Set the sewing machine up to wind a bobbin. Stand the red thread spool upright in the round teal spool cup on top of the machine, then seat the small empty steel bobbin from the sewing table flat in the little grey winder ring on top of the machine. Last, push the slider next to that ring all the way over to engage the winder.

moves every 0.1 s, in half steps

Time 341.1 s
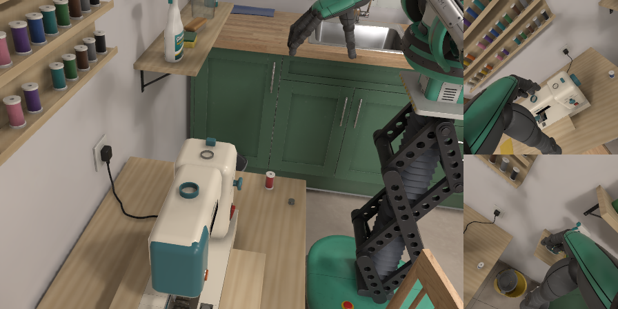C534 R526572563500600500401500515096t515488623i521606624m504606625r487607622l472604602e602540626 L549579462500600500599500486096t515512623i521394624m504394625r487393622l472396602e629583424

hold
E500491
E500473
E500456
E500453
hold
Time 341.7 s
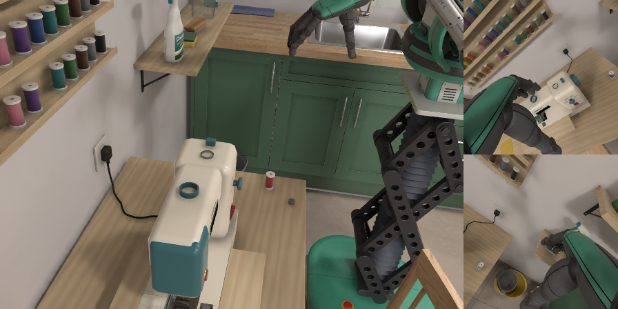C534 R526572563500600500401500515096t515488623i521606624m504606625r487607622l472604602e602540626 L549579462500600500599500486096t515512623i521394624m504394625r487393622l472396602e629583424

hold
hold
R500500500
hold
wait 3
Li499500500m500513500r500505501
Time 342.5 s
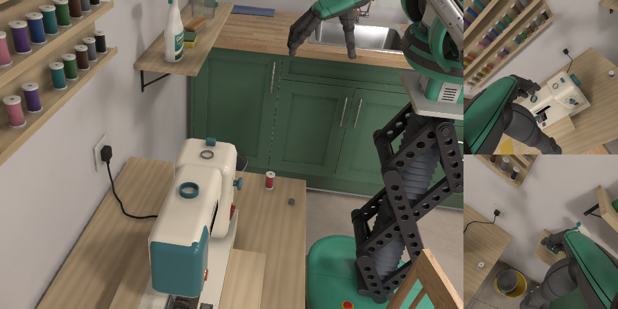C534 R526572563500600500401500515096t515488623i521606624m504606625r487607622l472604602e602540626 L549579462500600500599500486096t515512623i521394624m504394625r487393622l472396602e629583424

Li496500500m500539491r500528499l501515506
Li495500500m501556468r501560478l505546502
Li496500500m502545454r502558452l507563477
Lm502522461r504533448l506546454
Lr502507467l503517460
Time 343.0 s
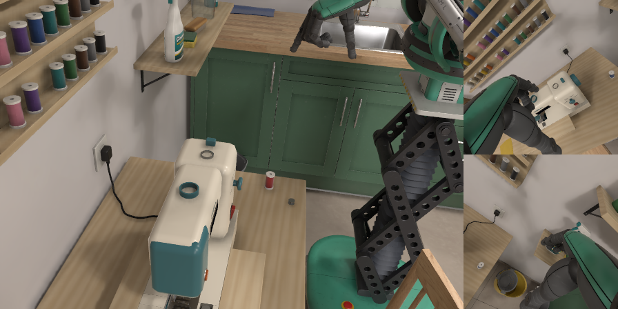C534 R526572563500600500401500515096t515488623i521606624m504606625r487607622l472604602e602540626 L549579462500600500599500486072t515512623i516395624m506455581r490460578l478461582e629583424

Ll501500479
Lm500500498r500500498
Lr500500499l501500497
L497510501503500499500
L491534500506500496500
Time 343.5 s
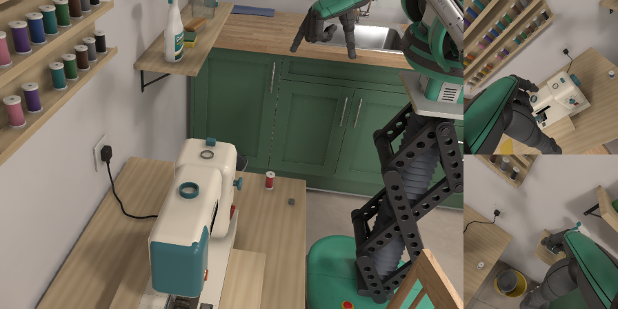C534 R526572563500600500401500515096t515488623i521606624m504606625r487607622l472604602e602540626 L549580462501600500599499486072t515512623i516395624m506456575r490460566l479461560e629584424

L483562503512502495500l500500499e499548506
L477590511517504493500e496570513
L472616524521506490500e495584520
L473636545524508487500e496598530
L477646569528510489500e495608542
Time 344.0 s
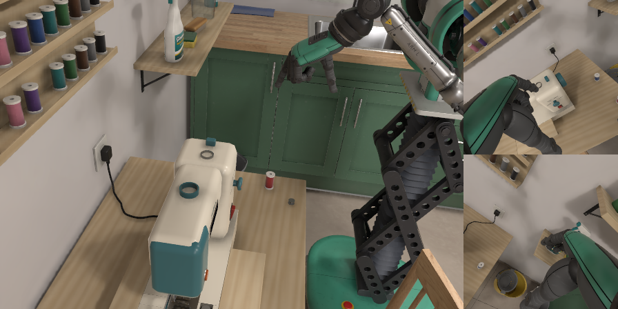C534 R526572563500600500401500515096t515488623i521606624m504606625r487607622l472604602e602540626 L544604467509598515598494481072t515512623i516395624m506456575r490460566l479461560e628601427

L483644597530514490500e493610555
L491638621529518492500e492608565
L499620640528520494500e492600574
L507600651527522495500e495588578
L514576650526520497500e496574576
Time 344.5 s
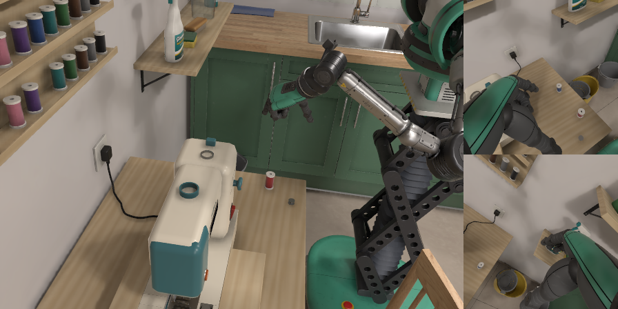C534 R526572563500600500401500515096t515488623i521606624m504606625r487607622l472604602e602540626 L543637500521591537593493464072t515512623i516395624m506456575r490460566l479461560e626627444

L519554637522518500500e497560568
L520534613519516503500e498546557
L516518580514510503500e500530540
L509506545508506502500e502514523
L504502515e500504509
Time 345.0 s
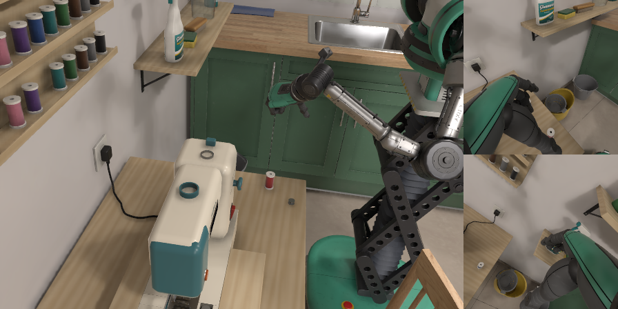C534 R526572563500600500401500515096t515488623i521606624m504606625r487607622l472604602e602540626 L547645526526585546588500452072t515512623i516395624m506456575r490460566l479461560e625637457

hold
hold
hold
hold
hold
R500504500 L500504500
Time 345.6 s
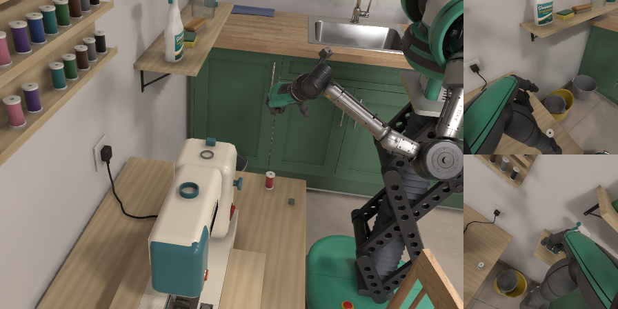C534 R526572563500600500401500515096t515488623i521606624m504606625r487607622l472604602e602540626 L547645526525585547588500452072t515512623i516395624m506456575r490460566l479461560e626637457

R500514500e495522502 L500514500e497508492
R500528500e492540503 L500528500e496520485
R499544502e491556504 L500542500e495534484
R497550501e491558504 L500550500e497540487
R498556499e490560506 L500556500e499542488
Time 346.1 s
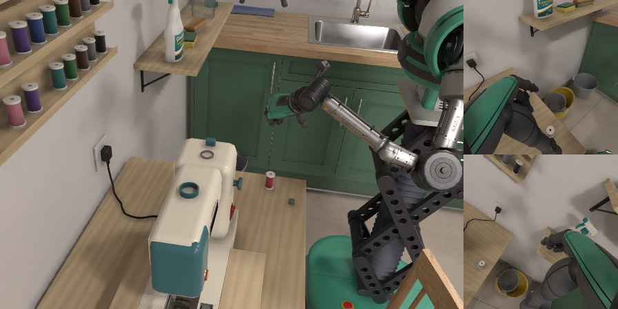C534 R526582563500600500401500515096t515488623i521606624m504606625r487607622l472604602e601550627 L547656526526585546588500452072t515512623i516395624m506456575r490460566l479461560e625643454

R500550500e491556504 L500550500e498540490
R502544501e492550503 L500544500e496540491
R500540500e492548503 L500540500e496540491
R500544500e489552504 L502546501e496540491
R500546500e489552504 L500546500e496540491
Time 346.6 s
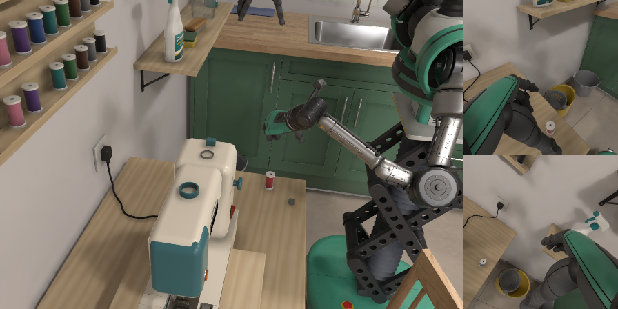C534 R526595563500600500401500515096t515488623i521606624m504606625r487607622l472604602e598564628 L547668526525585547588500452072t515512623i516395624m506456575r490460566l479461560e625654452

R500544500e489550504 L500544500499500497500e495540493
R500540500e489546504 L500540500e495538493
R500538500e491544504 L500538500500500500500e497536492
R502540501e489546504 L502538501e498536490
R502538501e489548504 L500538500e496536489
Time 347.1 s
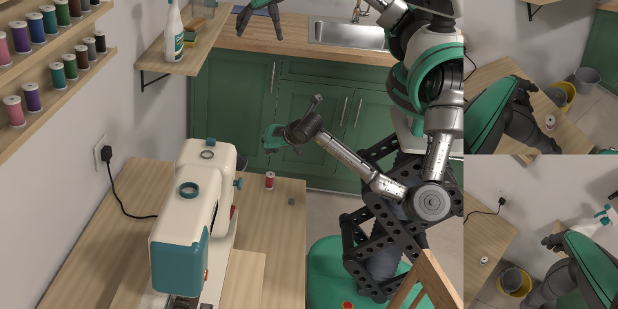C534 R526605563500600500401500515096t515488623i521606624m504606625r487607622l472604602e596576629 L547679526526585546588499452072t515512623i516395624m506456575r490460566l479461560e624663450

R502538501e489548504 L500540500e495536488
R501532498e489546504 L500534500e493536487
R503522499e490538502 L500522500e491528487
Re494522499 Le495510488
hold
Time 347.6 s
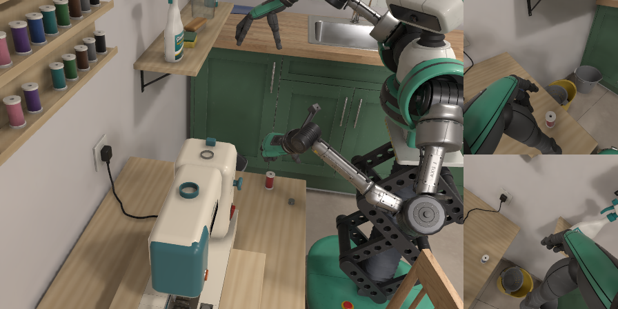C534 R526611563500600500401500515096t515488623i521606624m504606625r487607622l472604602e593586630 L547684526526585546588500452072t515512623i516395624m506456575r490460566l479461560e622671447

hold
L502504501500500500500
hold
Lt500498501i499507502
L495516502t500493501i499512501
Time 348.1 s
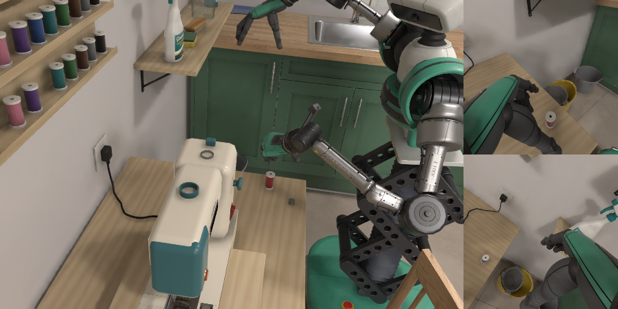C534 R526611563500600500401500515096t515488623i521606624m504606625r487607622l472604602e593586630 L547685526526585546588500452069t515511623i515399625m506456575r490460566l479461560e622670447

L487534505t500488501i500515501
L476552508t500486501i500511500
L469562509i500511500
L473558509i500512500
L479544507501498503500t500497498i500510500
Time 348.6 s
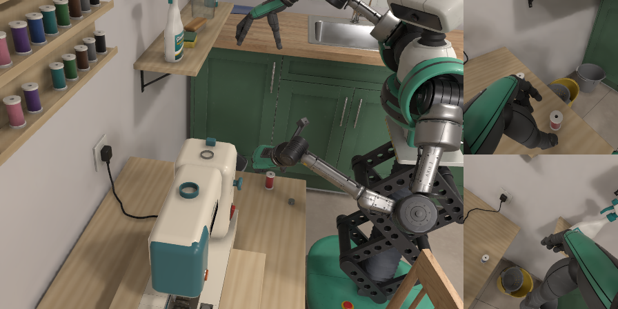C534 R526611563500600500401500515096t515488623i521606624m504606625r487607622l472604602e593586630 L541698528526585546588500452043t515496625i515420625m506456575r490460566l479461560e621673451

L489526504t500492499i500505500
L497510501499500502500t500489500i500502500
Lt500498500i500504499
Lt500490500i501514498m500500498r500500498l500500498
L502502501t500498500i500499500m500500499r500500501l501500500
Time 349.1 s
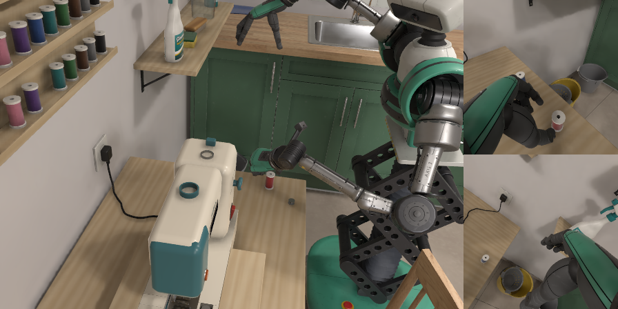C534 R526611563500600500401500515096t515488623i521606624m504606625r487607622l472604602e593586630 L540700528525585546588500452026t515485625i516431624m506456573r490460565l479461559e620674452

L508518515t500496500r500500501l500500501
L514534529m500500501l500500501
L517544533501500498500
L514542525
L510540516
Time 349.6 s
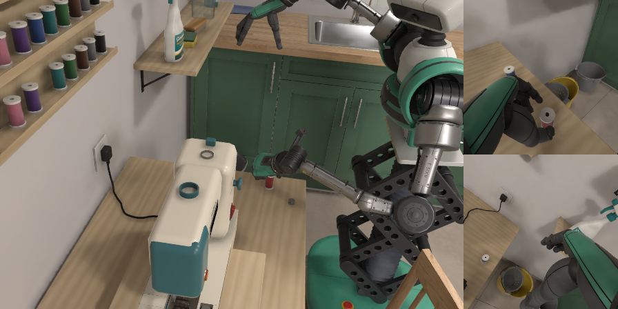C534 R526611563500600500401500515096t515488623i521606624m504606625r487607622l472604602e593586630 L543709534526585547588500452028t515483625i515423625m506456574r490460566l479461560e622677455

L505536509
L503524504
hold
hold
Lt500497500i500502500
L500500500t500494500i500505500
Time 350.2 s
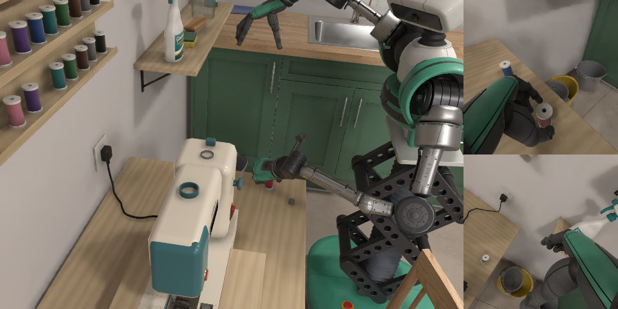C534 R526611563500600500401500515096t515488623i521606624m504606625r487607622l472604602e593586630 L543713535526585547588500452026t515482625i515424625m506456574r490460566l479461560e624678456

hold
Lt500495500i500504500
Lt500496500i500504500
Lt500496500i500504500
Lt500496500i500504500
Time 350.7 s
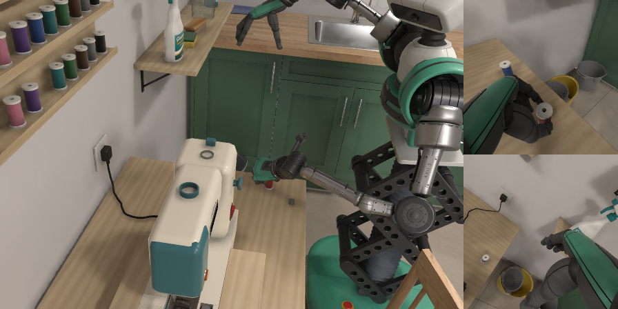C534 R526611563500600500401500515096t515488623i521606624m504606625r487607622l472604602e593586630 L543713535525585547588500452016t516475625i515431625m506456574r490460566l479461560e624678456

Lt500495500i500505500
Lt500495500
Lt500497499i500503499
Lt500492498i501508498m500500498r500500498l500500498
Lt501487496i502513496m500500497r500500497l501500497
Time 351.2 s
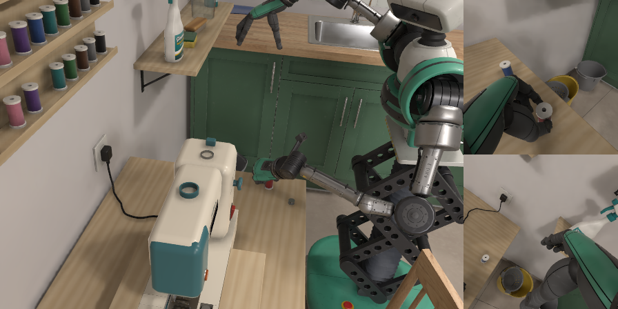C534 R526611563500600500401500515096t515488623i521606624m504606625r487607622l472604602e593586630 L543713535525585547588500452013t516472625i515433625m506456573r490460565l478461559e624678456

Lt501486496i502513496m500500497
Lt501485496i502514496m500500497r500500497l501499497
Lm500500497r500500497
Lm500500497r500500497l500500498
Lm500500497r500500497l500500498
L500496500500498500500
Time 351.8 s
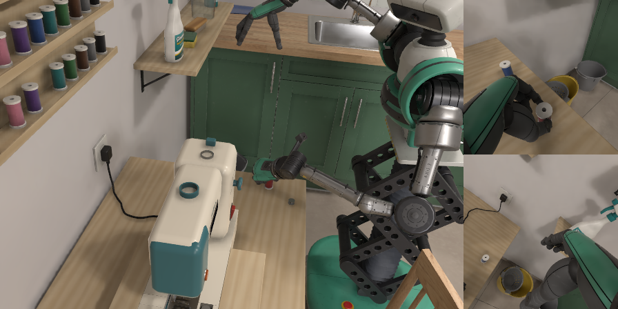C534 R526611563500600500401500515096t515488623i521606624m504606625r487607622l472604602e593586630 L543713535525585547588500452012t516472624i516433625m506456568r490460560l479460554e624678456

L500476496500494500500m500500497r500499497l500499498
L501450489500490500500
L502422474500486500500m500500497l500499498
L502408456500482500500m500499498r499499499
L500406442500478500500
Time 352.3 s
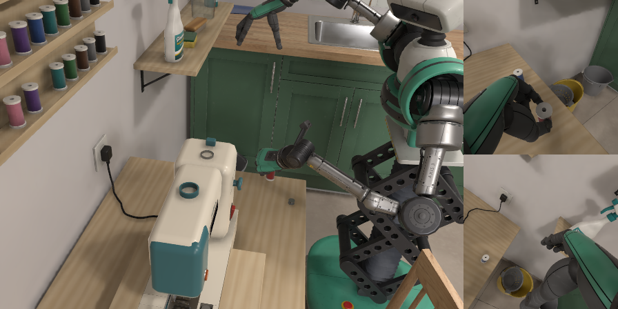C534 R526611563500600500401500515096t515488623i521606624m504606625r487607622l472604602e593586630 L543699530520585549592500461012t516472624i516433625m506456564r490459557l478459552e625675451

L497410434500474500500
L493414428499474497500m500500499r500499499l500499499e515478470
L489418423499476497500
L484422419500478500500
L481426417500478500500
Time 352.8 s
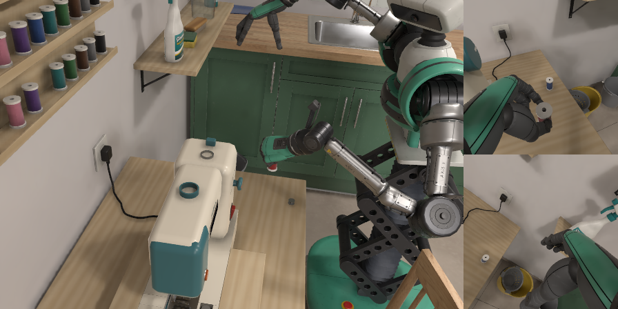C534 R526611563500600500401500515096t515488623i521606624m504606625r487607622l472604602e593586630 L540677511509585552599500483012t516472624i516433625m506455562r490458556l478458551e629669443

L479426416500480500500
L477428415500484500500
L476430414500486500500
L474432413500486500500
L474432413500484500500
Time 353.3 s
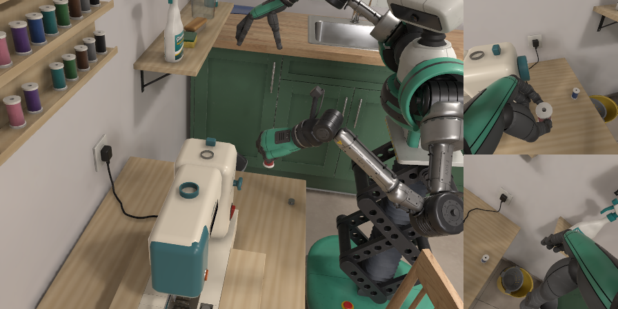C534 R526611563500600500401500515096t515488623i521606624m504606625r487607622l472604602e593586630 L534659489501585553600500498012t516472624i516433625m506455562r490458556l478458551e627662438

L474432413500486500500
L474432413498486499500
L472434412498484499500
L468438411500482500500
L466442412500482500500
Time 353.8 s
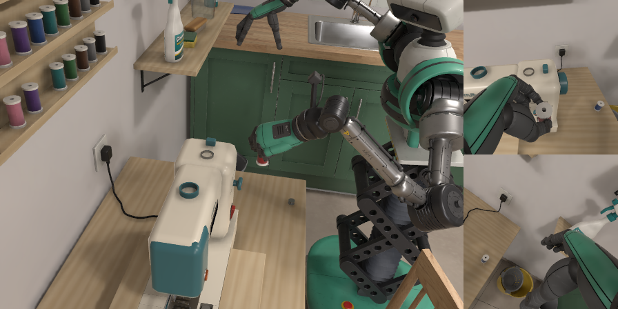C534 R526611563500600500401500515096t515488623i521606624m504606625r487607622l472604602e593586630 L526642467494585553599500512012t516472624i516433625m506455562r490458556l478458551e621652433

L461446412500480500500
L457448412500480500500
L450454411499478502500
L445460413499478502500
L444470423499478502500
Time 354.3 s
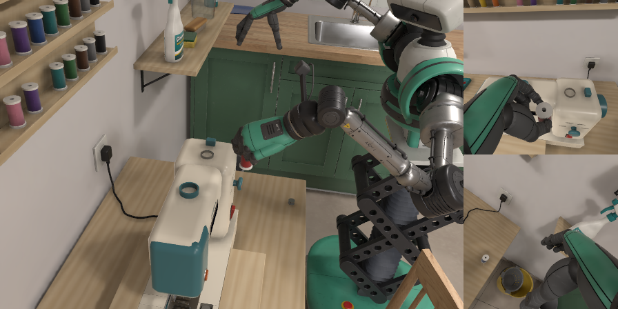C534 R526611563500600500401500515096t515488623i521606624m504606625r487607622l472604602e593586630 L514630444485585551596499529012t516472624i516433625m506455562r490458556l478458551e616636428

L449480432499480502500
L448488434500480500500e467470508
L436496430500476500500e435502528
L426504434499476502500
L431512450497480501500
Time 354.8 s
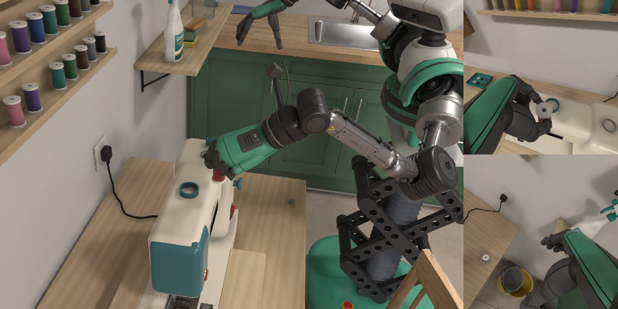C534 R526611563500600500401500515096t515488623i521606624m504606625r487607622l472604602e593586630 L499627425475584547588499547012t516472624i516433625m506455562r490458556l478458551e604629432

L447510467497486501500
R502498501 L471506486
hold
hold
L498500504
